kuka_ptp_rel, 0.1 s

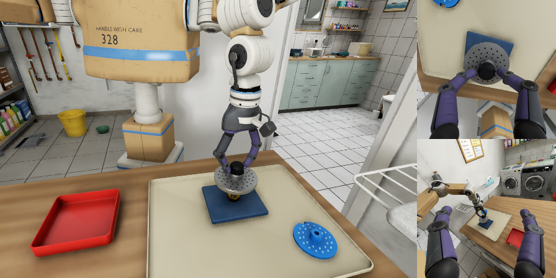R joints 89 34 -38 133 -64 -12 -127, 366 -10 508, 43 88 -21, 83 -47 -31, 126, tips 0 -74 146, 0 74 147. L joints 110 45 -128 84 -67 16 -103, 428 414 120, 0 0 -100, 63 -78 0, 38, tips 0 28 146, 0 -27 147. Torso joints 541. Base. Camera 830 407 398, -87 -13 -47, -17 99 3

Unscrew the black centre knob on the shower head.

L: PTP_REL {A1 0.64, A2 -0.24, A3 -1.16, A4 0.47, A5 0.74, A6 0.21, A7 -11.12}
L: GRIP(37.8)
